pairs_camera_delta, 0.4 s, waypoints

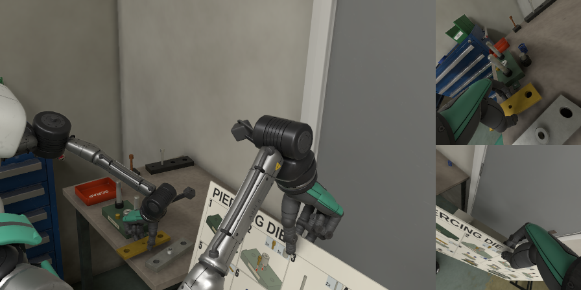R 124 161 873, -18 94 30, 78 -5 63, 0, tips 16 39 124, 25 50 126, 7 52 125, -10 43 56, -22 42 51. L -203 267 1515, -5 90 42, 63 36 -69, 38, tips 15 -21 124, 24 -74 125, 6 -74 126, -9 -40 58, -21 -40 53. Base. Camera 907, 4 -91 -42

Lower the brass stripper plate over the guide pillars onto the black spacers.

R: position x=-1 y=-1 z=-1 thumb thumb_x=+8 thumb_y=+36 thumb_z=-20 index index_x=-9 index_y=-23 index_z=-12 middle middle_x=-3 middle_y=-15 middle_z=-9 ring ring_x=+0 ring_y=-1 ring_z=+0 little little_x=+1 little_y=-1 little_z=+1 | L: position x=+0 y=-10 z=-5 rotation rx=+0.1 ry=+0.0 rz=+0.0 grip=-15 thumb thumb_x=+3 thumb_y=-28 thumb_z=-9 index index_x=-1 index_y=+14 index_z=-3 middle middle_x=-1 middle_y=+14 middle_z=-4 ring ring_x=-1 ring_y=-1 ring_z=-1 little little_x=+0 little_y=-1 little_z=-1 | base forward=+0 left=+0 turn_left=+0.0
